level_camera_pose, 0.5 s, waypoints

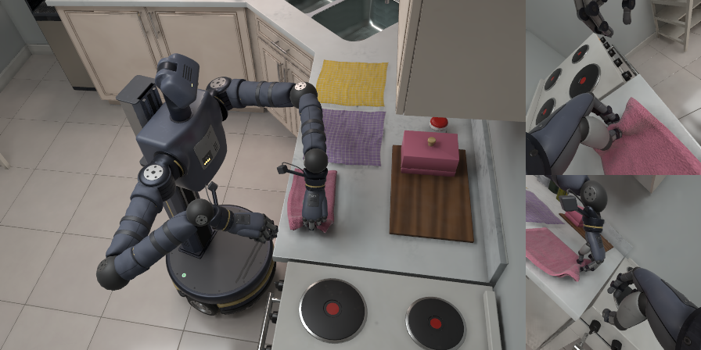R -127 1144 719, 26 97 1, 97 -26 2, 29, tips 15 24 124, 24 69 125, 6 69 125, -10 40 66, -21 39 59. L 13 1243 818, 1 100 9, 15 -9 98, 3, tips 14 -34 124, 24 -51 126, 6 -51 126, -10 -42 56, -22 -42 51. Base. Camera 2196, -9 77 64, 99 11 0
R468786430526597501597474502029t500500500i500500500m500500500r500500500l500500500 L503811454501600509515491598003t500500500i500500500m500500500r500500500l500500500 B500500500

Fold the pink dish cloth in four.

Rm500501500r500500499l501501500 L504803461499600499515501599000t510446464i490529484m497528481
